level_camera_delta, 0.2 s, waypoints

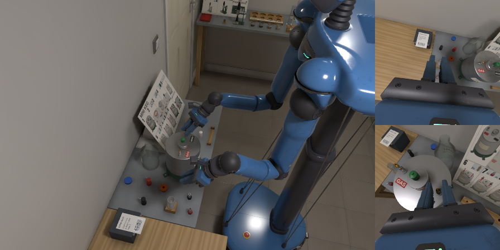R 16 1128 1016, -63 71 -31, -45 0 89, 24. L 11 993 642, -69 71 15, 21 0 98, 15. Base. Camera 1355, 2 73 68, 100 -2 0

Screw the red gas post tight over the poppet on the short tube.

R501463504500502501500 L500500502500500500520 B500500500
